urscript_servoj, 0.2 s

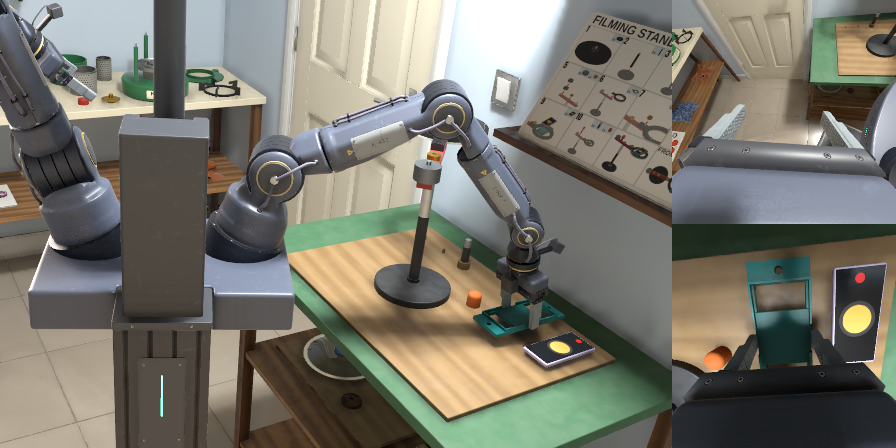R joints 100 44 7 75 6 31 -34, 27 -752 833, 8 -19 -98, -92 -38 0, 77. L joints 7 -14 -8 121 32 54 76, 370 203 1194, 46 -61 -64, -87 -44 -20, 110. Torso joints 586. Base. Camera -1337 -54 1717, 88 -17 -44, -14 -98 10
servoj([1.7398, 0.7671, 0.1161, 1.3059, 0.1024, 0.5437, -0.5876]) # right
rq_move(77) # right
servoj([0.1264, -0.2477, -0.1356, 2.1158, 0.5618, 0.9453, 1.3320]) # left
rq_move(0) # left
set_torso([0.586])
set_base([0.000, 0.000, 0.0000])

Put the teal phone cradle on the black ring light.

servoj([1.7408, 0.6455, 0.0996, 1.3679, 0.1162, 0.5987, -0.5496]) # right
rq_move(100) # right
servoj([0.1267, -0.2473, -0.1365, 2.1156, 0.5623, 0.9460, 1.3309]) # left
